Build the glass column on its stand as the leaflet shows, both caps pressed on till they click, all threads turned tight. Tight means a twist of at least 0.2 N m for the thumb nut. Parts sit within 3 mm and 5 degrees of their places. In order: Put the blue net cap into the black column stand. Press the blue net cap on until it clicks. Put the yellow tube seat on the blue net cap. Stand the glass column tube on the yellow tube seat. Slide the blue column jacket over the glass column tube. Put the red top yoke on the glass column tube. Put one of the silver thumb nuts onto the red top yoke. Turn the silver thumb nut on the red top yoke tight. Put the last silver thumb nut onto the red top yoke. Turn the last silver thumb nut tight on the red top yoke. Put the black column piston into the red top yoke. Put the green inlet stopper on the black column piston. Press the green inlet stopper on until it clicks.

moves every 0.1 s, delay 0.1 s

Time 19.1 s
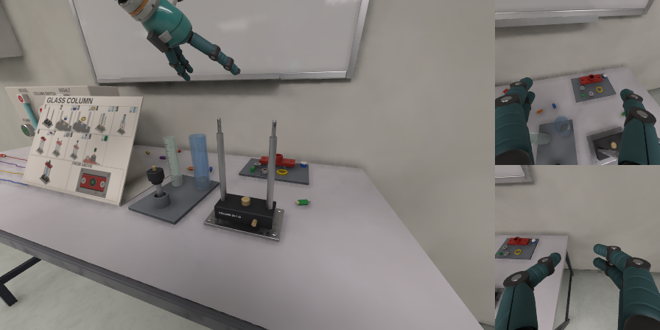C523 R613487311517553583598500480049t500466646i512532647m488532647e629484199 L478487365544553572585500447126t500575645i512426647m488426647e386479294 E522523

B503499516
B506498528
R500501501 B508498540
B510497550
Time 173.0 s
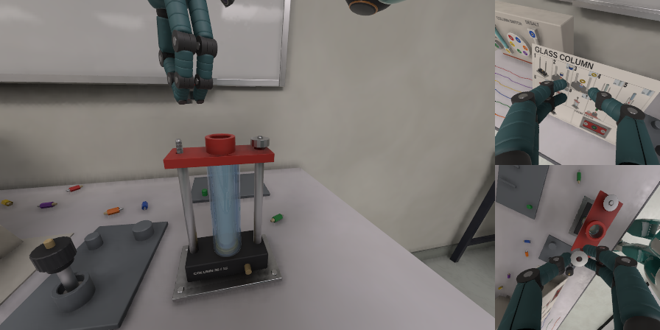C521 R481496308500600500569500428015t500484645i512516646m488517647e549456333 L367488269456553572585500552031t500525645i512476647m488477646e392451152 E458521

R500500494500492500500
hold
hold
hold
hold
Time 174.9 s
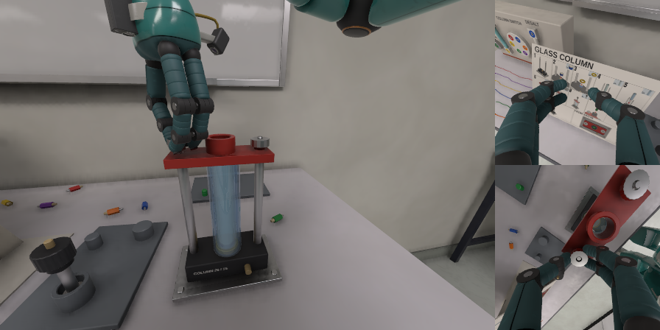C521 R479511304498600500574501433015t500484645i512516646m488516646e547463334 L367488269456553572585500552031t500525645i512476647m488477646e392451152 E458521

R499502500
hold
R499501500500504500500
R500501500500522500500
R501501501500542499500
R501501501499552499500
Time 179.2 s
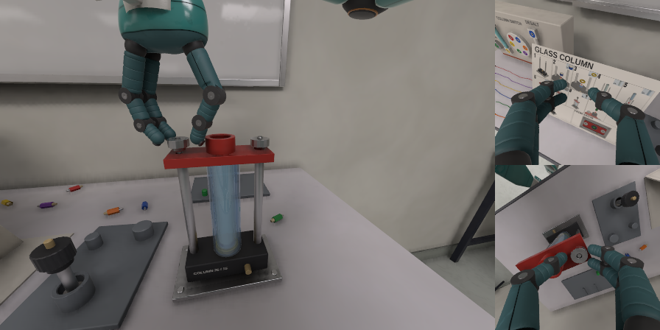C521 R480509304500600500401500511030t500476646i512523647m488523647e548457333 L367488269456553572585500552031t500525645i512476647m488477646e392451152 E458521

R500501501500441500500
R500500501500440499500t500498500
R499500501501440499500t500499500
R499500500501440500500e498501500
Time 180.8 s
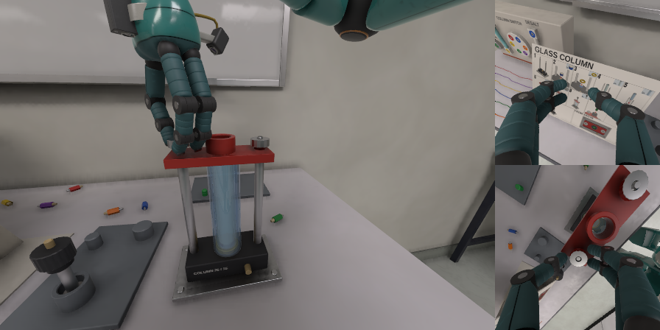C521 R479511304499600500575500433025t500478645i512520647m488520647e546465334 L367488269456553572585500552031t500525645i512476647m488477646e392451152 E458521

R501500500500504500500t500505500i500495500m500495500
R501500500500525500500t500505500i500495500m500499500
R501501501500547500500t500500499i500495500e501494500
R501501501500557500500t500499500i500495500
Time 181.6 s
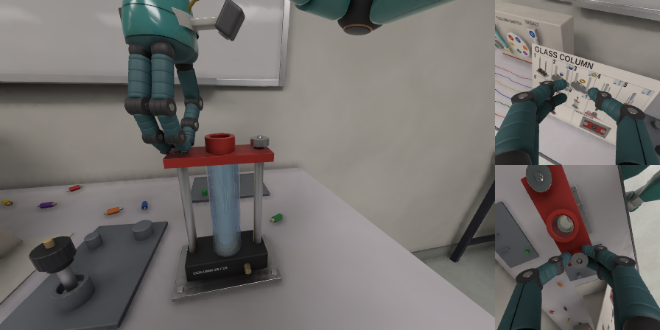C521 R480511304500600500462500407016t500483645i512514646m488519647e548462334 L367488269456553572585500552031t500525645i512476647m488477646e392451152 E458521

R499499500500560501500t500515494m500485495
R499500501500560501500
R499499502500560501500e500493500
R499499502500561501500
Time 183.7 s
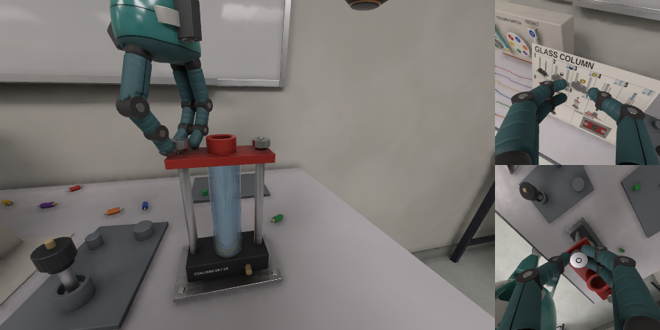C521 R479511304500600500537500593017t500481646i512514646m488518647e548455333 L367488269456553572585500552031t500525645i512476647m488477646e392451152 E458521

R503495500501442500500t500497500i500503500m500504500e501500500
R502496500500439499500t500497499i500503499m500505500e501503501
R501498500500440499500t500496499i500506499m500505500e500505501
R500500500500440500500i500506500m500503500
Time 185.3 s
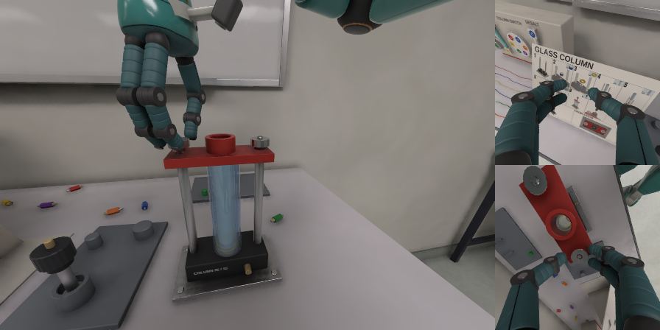C521 R480509305499600500486500401032t500475646i512524647m488524647e547463334 L367488269456553572585500552031t500525645i512476647m488477646e392451152 E458521

R499505500500441499500
R500504499500444500500
R500503499500465500500
R500501500500487500500
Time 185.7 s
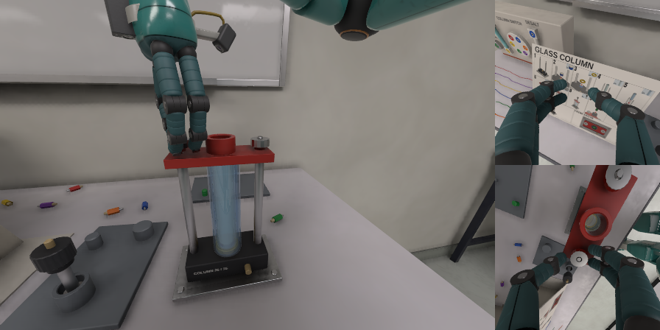C521 R480511304500600500566500425032t500475646i512524647m488524647e547465334 L367488269456553572585500552031t500525645i512476647m488477646e392451152 E458521

hold
hold
Rt500505500i500496500m500495500
Rt500506500i500495500m500494500
R500499500t500506500i500495500
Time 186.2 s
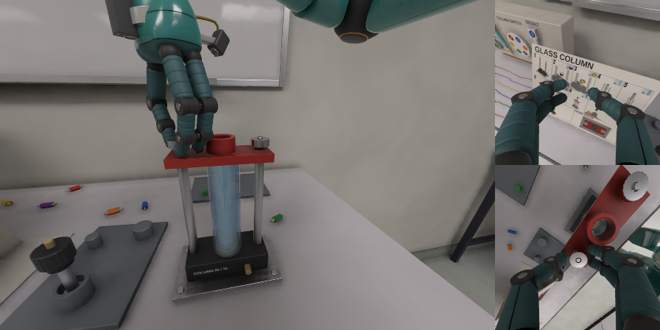C521 R480511304500600500574500433030t500476646i512523647m488523647e547465334 L367488269456553572585500552031t500525645i512476647m488477646e392451152 E458521

Rt500506500i500495500m500494500
Rt500506500i500495500m500497500
Rt500501499i500495500m500499499
Ri500495500
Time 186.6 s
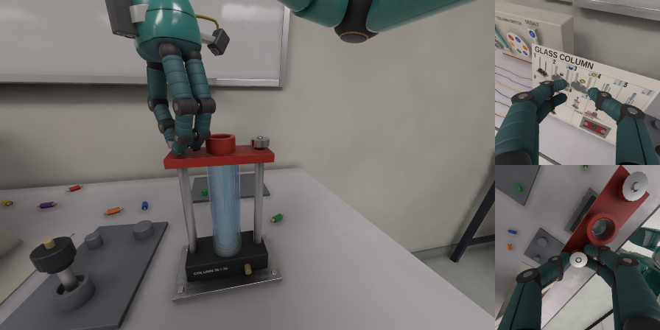C521 R480511305500600500574500433019t500481647i512517647m488519648e547465334 L367488269456553572585500552031t500525645i512476647m488477646e392451152 E458521

Rt500507498i500497499m500494498
Rt500514495i500494497m500489497
Rt500518494i500491496m500486496
Rt500517493i500490496
hold
R500500499500504500500i500490496m500486495
R500501500500524500500
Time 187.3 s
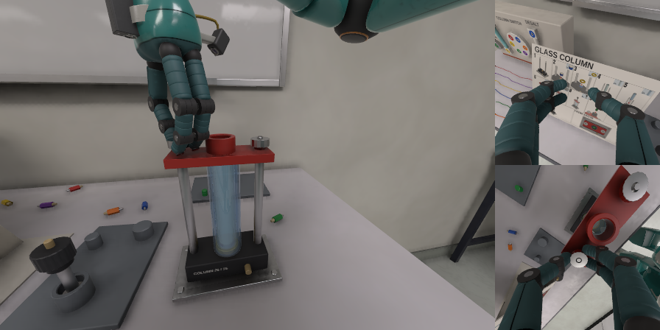C521 R480511305500600500574500433016t500483646i512515646m488518647e547465334 L367488269456553572585500552031t500525645i512476647m488477646e392451152 E458521

R500500500500546500500t500517493i500489496
R501500500500557501500m500485495e502494500
R500500500500560501500
R500500500500560500500t500517493
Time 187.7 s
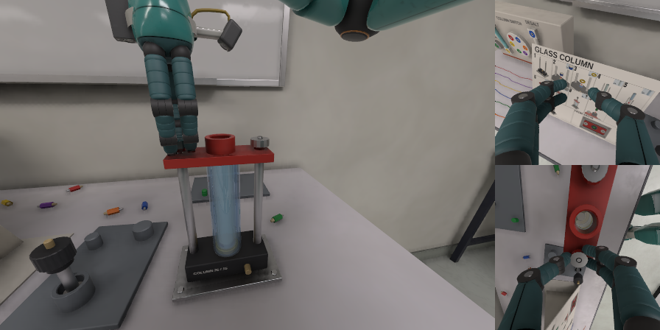C521 R480511305500600500527500404016t500483646i512515646m488518647e547464334 L367488269456553572585500552031t500525645i512476647m488477646e392451152 E458521

R500500501500560500500
R500500501500560501500e502494500
R500500501500560501500
R500500501499561500500
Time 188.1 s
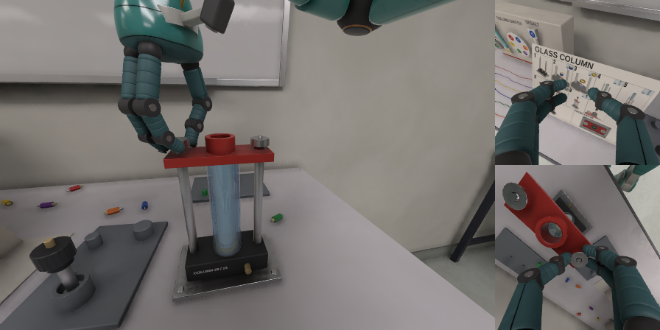C521 R480511304500600500443500418016t500483646i512515646m488518647e547462334 L367488269456553572585500552031t500525645i512476647m488477646e392451152 E458521

R500500501499560500500
R500500502500560500500e502493499
R500500502500560500500
R500500502500560500500
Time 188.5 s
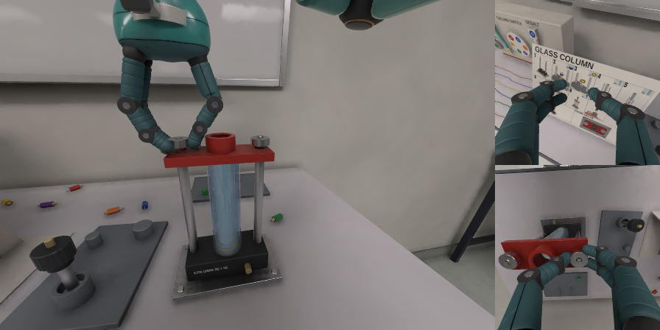C521 R480511304500600500400500503016t500483646i512515646m488518647e548460334 L367487269456553572585500552031t500525645i512476647m488477646e392451152 E458521

R501501502500561500500
R501501502500560500500
R501500502500560500500e501492499
R501500502500560500500
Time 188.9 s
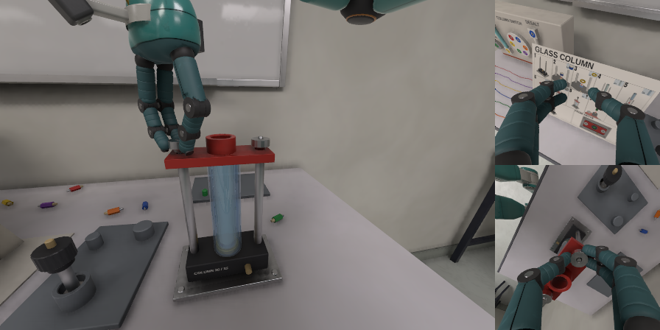C521 R480511303499600500430500572016t500483646i512515646m488518647e548459334 L367488269456553572585500552031t500525645i512476647m488477646e392451152 E458521

R501501502500561500500
R502501502500560500500
R502500502500556500500
R502500502500536500500
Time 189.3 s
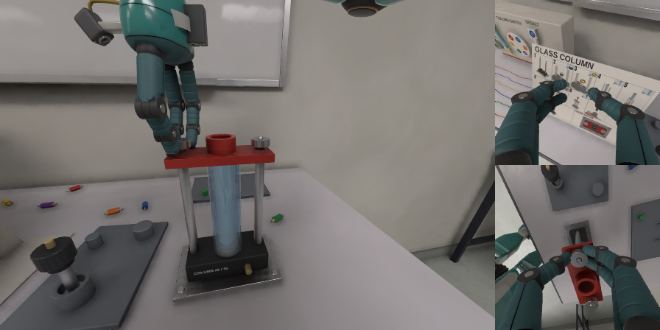C521 R479511303499600500522500598016t500483646i512515646m488518647e547456333 L367488269456553572585500552031t500525645i512476647m488477646e392451152 E458521

R503501501
hold
R503500501500500499500
hold
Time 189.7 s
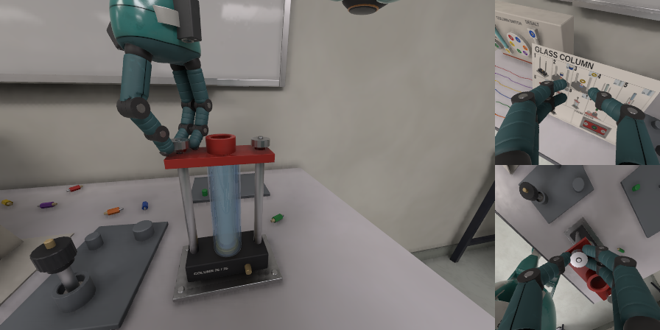C521 R479511304499600500542500591016t500483646i512515646m488518647e548456333 L367488269456553572585500552031t500525645i512476647m488477646e392451152 E458521

Rt500513495i500491497m500488496
R503499500t500505499i500497499m500496499
R503498500500496500500t500499500i500501500m500501500
R503497500500475499500t500498500i500502500m500502500e502497500
R503496500500453499500t500497499i500503500m500504500
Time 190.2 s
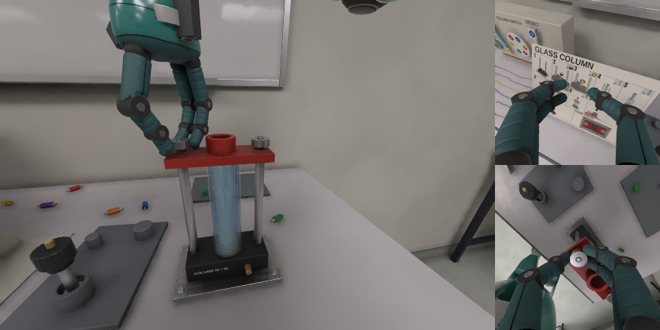C521 R479511304499600500537500593020t500481647i512516647m488519647e548455333 L367488269456553572585500552031t500525645i512476647m488477646e392451152 E458521

R503496501500442499500t500497499i500504500m500505500
R502497501500440500500t500495499i500506499
R501499500500440500500m500503499
R500500500501440499500t500498500i500503500m500501499
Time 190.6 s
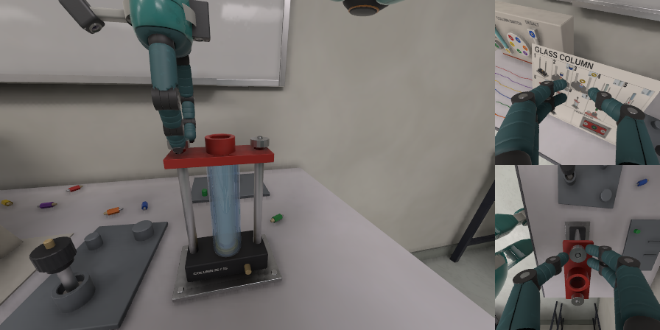C521 R480509304499600500465500594027t500477646i512521647m488523647e548457333 L367488269456553572585500552031t500525645i512476647m488477646e392451152 E458521

R500500501501441499500e499503500
R500500501500441500500
R500500501500440500500
R500501501500440499500
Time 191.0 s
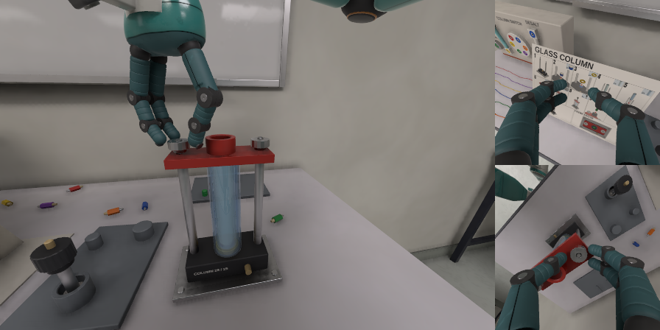C521 R480509304499600500406499533031t500475646i512524647m488524647e548459333 L367488269455553572585500552031t500525645i512476647m488477646e392451152 E458521

R500500501501440499500
R501500501501440500500
R501500501500440500500t500497500e500502501
R500500501500441499500t500499500
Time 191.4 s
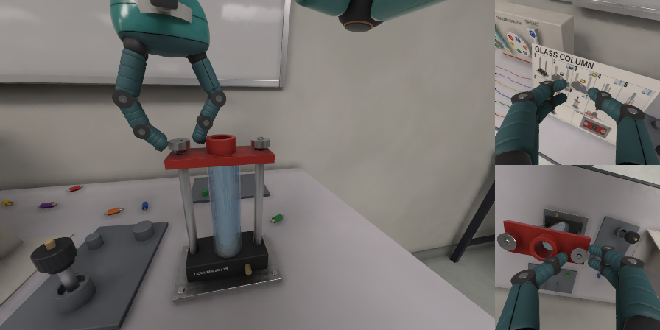C521 R480509304499600500421499439031t500476646i512524647m488524647e548462334 L367488269456553572585500552031t500525645i512476647m488477646e392451152 E458521

R498500500501440499500
R498500500501440500500
R499502500500440500500
R500504500500440500500
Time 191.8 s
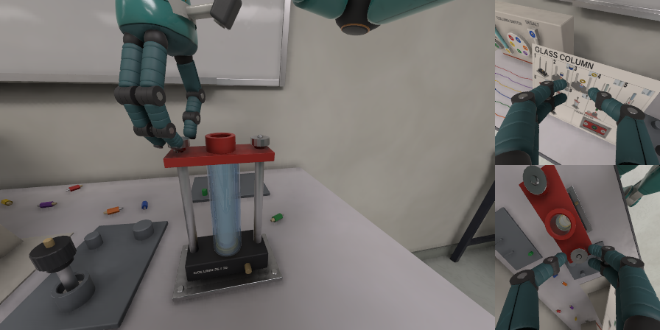C521 R480509305500600500486500401032t500475645i512524647m488524647e547463334 L367487269455553572585500552031t500525645i512476647m488477646e392451152 E458521

R499505500500440500500e498504499
R499504499501445499500
R499502499501465500500
R500502500500487500500
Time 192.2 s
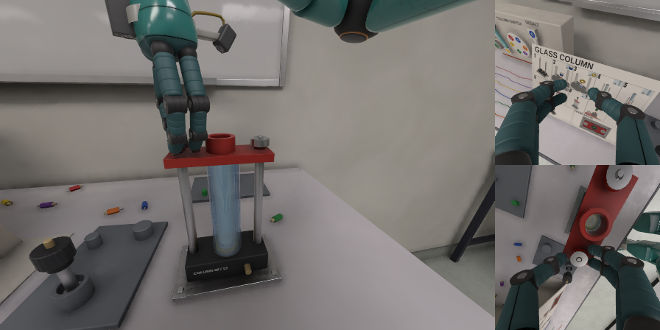C521 R479511304500600500566500425031t500475645i512524647m488524647e546465334 L367487269455553572585500552031t500525645i512476647m488477646e392451152 E458521

hold
hold
Rt500504500i500495500m500496500
R500499500t500505500m500495500
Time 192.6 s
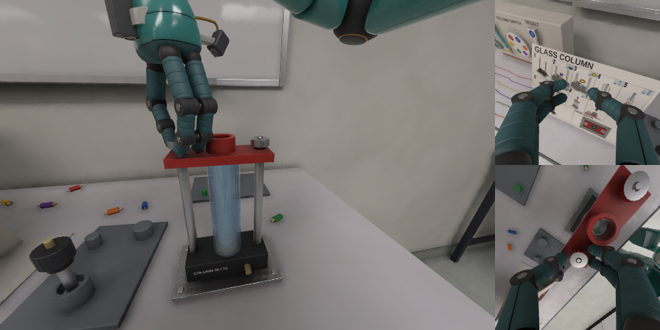C521 R479511305500600500574500433031t500475645i512524647m488524647e546466334 L367488269456553572585500552031t500525645i512476647m488477646e392451152 E458521

Rt500505500i500495500
Rt500505500i500495500m500495500
Rt500505500i500495500m500495500
Rt500502500i500495500m500499500
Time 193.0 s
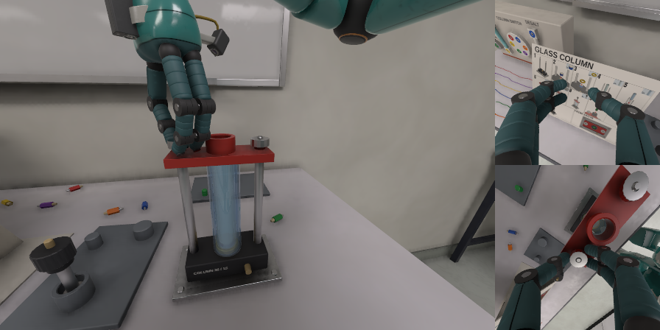C521 R479511305500600500574500433020t500481646i512518647m488519647e546466334 L367488269456553572585500552031t500525645i512476647m488477646e392451152 E458521

Rt500499500i500494500
Rt500504499i500497499m500496499
Rt500511496i500494497m500491497
Rt500514495i500492497m500489497
Ri500492497
Ri500492497m500490497
R500500500500504500500
R500501500500524500500
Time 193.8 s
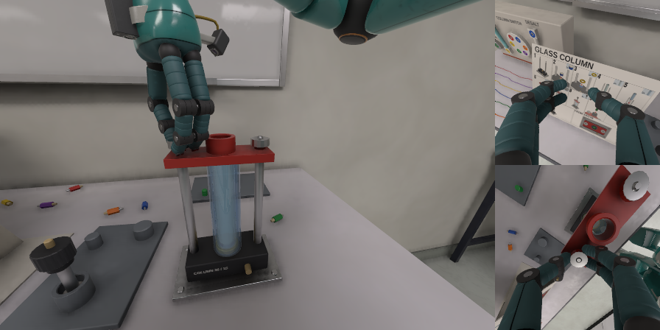C521 R479511305500600500574500433016t500483645i512515647m488518647e546466334 L367488269456553572585500552031t500525645i512476647m488477646e392451152 E458521

R501501500500546500500
R501500500500557501500
R501500500500560501500e503494500
R500500500499560501500
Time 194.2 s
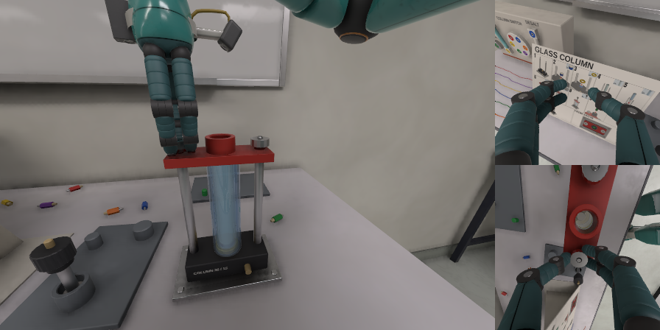C521 R480511304500600500516500401016t500483645i512515647m488518647e547465334 L367488269456553572585500552031t500525645i512476647m488477646e392451152 E458521

R500500501499560500500
R500501501500560500500t500512495i500491496m500489496
R500500501500560500500t500514495i500490496m500488496
R500500501500560501500t500515494i500488495m500486495e502493500
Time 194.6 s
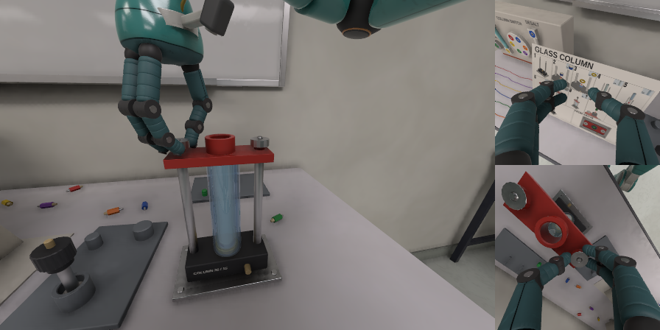C521 R480511304500600500443500418016t500483645i512515647m488518647e547464334 L367488269456553572585500552031t500525645i512476647m488477646e392451152 E458521

R500500501500560501500t500516493
R500500501500560500500
R500500501499560500500
R500500502500560501500
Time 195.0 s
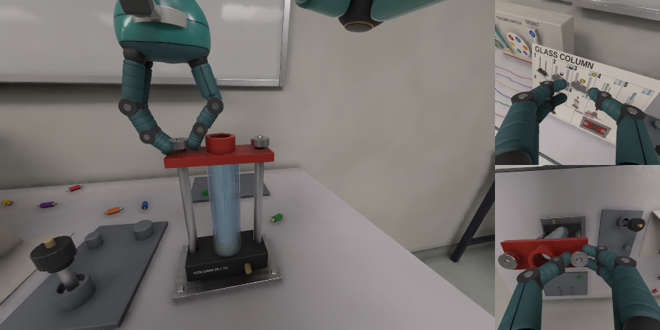C521 R480511304500600500400500492015t500484645i512515646m488518647e547461334 L367488269456553572585500552031t500525645i512476647m488477646e392451152 E458521

R500500502500561501500e502493499
R500500502500560500500
R500500502500560500500
R501500502500561500500
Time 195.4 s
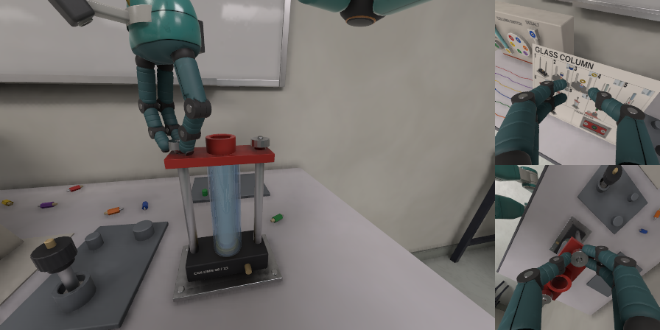C521 R480511303499600500430500572015t500484645i512515646m488517647e548460334 L367488269455553572585500552031t500525645i512476647m488477646e392451152 E458521

R501500502500560500500e502493500
R501500502500560500500
R501500502500556500500
R502500502500536500500
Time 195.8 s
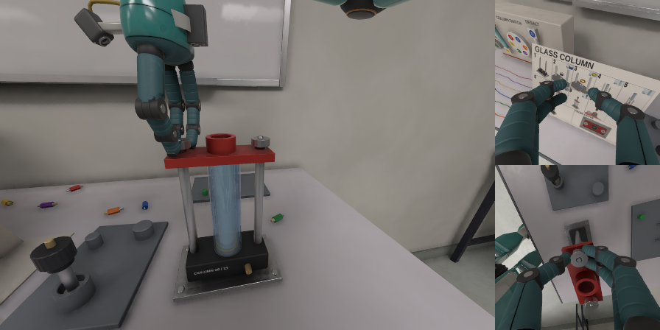C521 R479511303500600500512500599015t500483645i512515646m488517647e547457333 L367488269456553572585500552031t500525645i512476647m488477646e392451152 E458521

hold
R502500501500502500500
hold
Rt500512495i500491497m500490496
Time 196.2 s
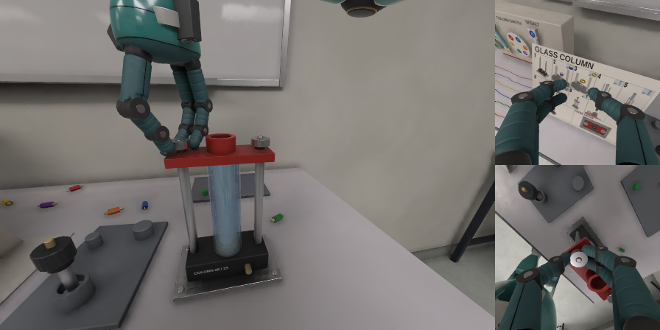C521 R479511304499600500542500591015t500483645i512514646m488517647e547457333 L367488269456553572585500552031t500525645i512476647m488477646e392451152 E458521

R502499501t500504499i500497499m500497499
R503497501500496500500t500499500i500501500m500501500
R503496500500475500500t500498500i500502500m500502500
R503496500500453499500t500498499i500504500m500504500
R502497500501442499500t500497499i500504499m500505500
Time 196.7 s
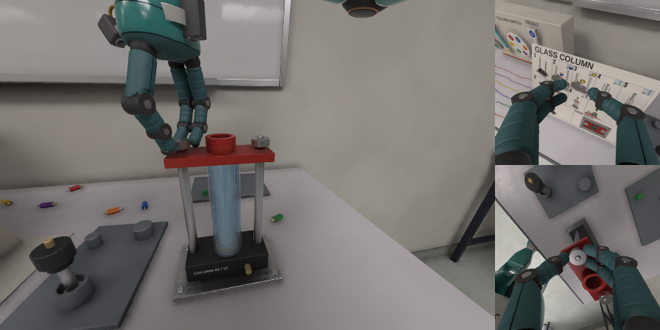C521 R480510304499600500509500600022t500479646i512518647m488519647e548457333 L367488269456553572585500552031t500525645i512476647m488477646e392451152 E458521

R501497500501440499500t500496499i500507499m500505500e500501500
R500498500500440499500t500496500i500505500
R500499501500441499500t500498500
R501501501500441500500
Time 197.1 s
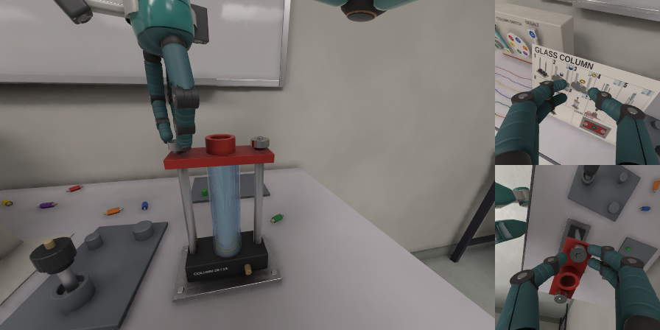C521 R480510304500600500429500570031t500476645i512523646m488523647e548459333 L367488269456553572585500552031t500525645i512476647m488477646e392451152 E458521

R501500501500440500500
R500500501500440499500
R499500500501440499500
R500500501501440500500t500499501e500502500
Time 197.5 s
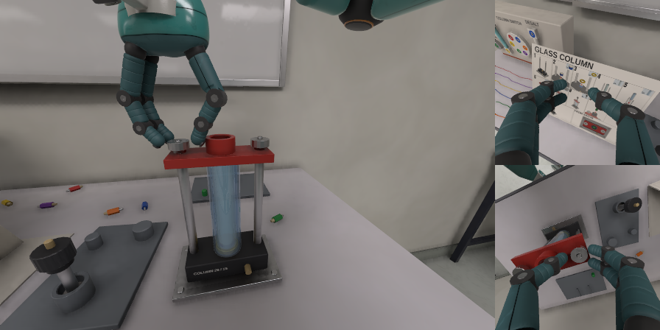C521 R480509304500600500400500500029t500477645i512523646m488524647e548461334 L367488269456553572585500552031t500525645i512476647m488477646e392451152 E458521

R501501502500440500500
R501501502500440499500t500497501
R499500500501440499500t500499500
R498499500501441500500
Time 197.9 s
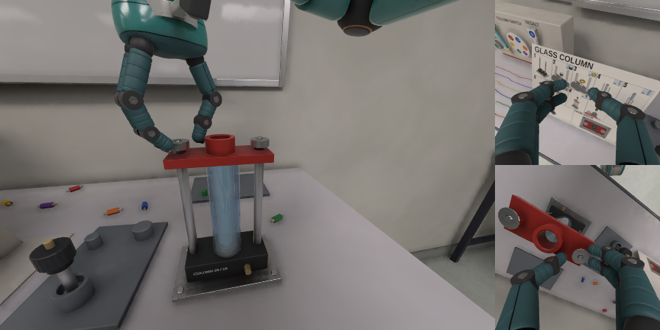C521 R480510305500600500437500423031t500475646i512523646m488524647e547463334 L367488269456553572585500552031t500525645i512476647m488477646e392451152 E458521

R499500500500440500500
R500503500500440499500
R499504500500440499500e498503500
R499505499500440500500
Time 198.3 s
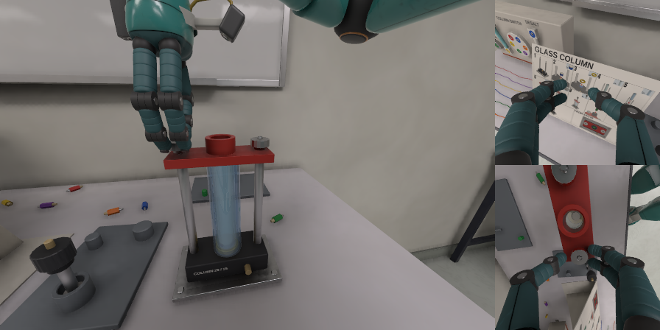C521 R480511305500600500530500405031t500475645i512523646m488524647e546466334 L367488269456553572585500552031t500525645i512476647m488477646e392451152 E458521

R499504499501444500500
R499503500501465500500
R500501500500487500500
hold
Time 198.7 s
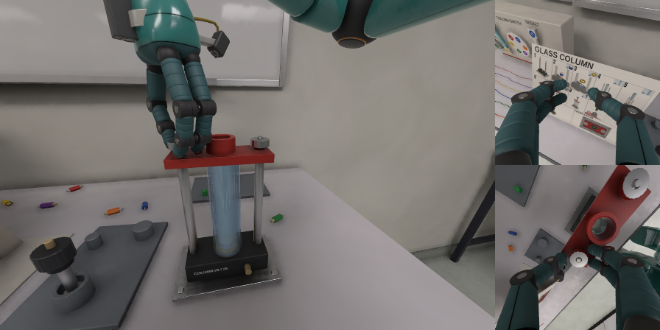C521 R479512304500600500574500433031t500475645i512523646m488524647e546467334 L367488269456553572585500552031t500525645i512476647m488477646e392451152 E458521

hold
Rt500504500i500496500m500496500
R500499500t500505500m500495500
Rt500505500i500495500m500495500
Rt500505500i500495500m500495500
